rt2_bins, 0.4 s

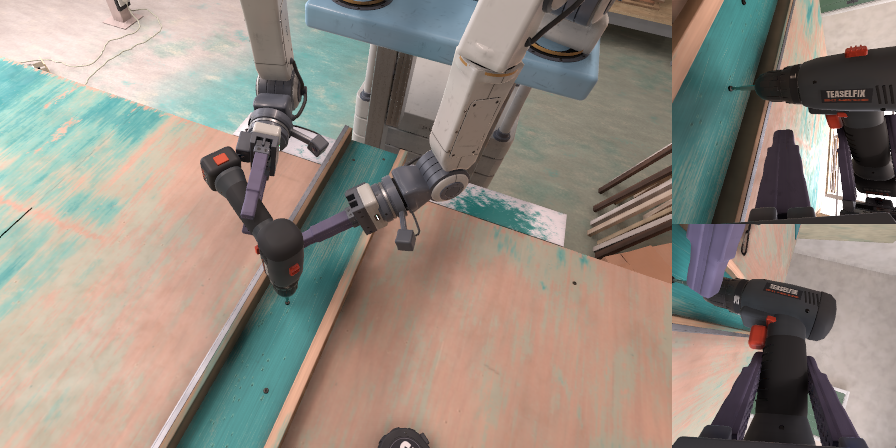R 804 -149 194, 95 28 -16, 11 19 98, 43. L 763 -91 112, 59 -71 -39, 25 -30 92, 0. Camera 1069 71 659, -54 -19 -82, -38 92 4

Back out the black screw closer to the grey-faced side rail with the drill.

0 128 128 127 128 128 128 149 128 128 128 128 128 128 255
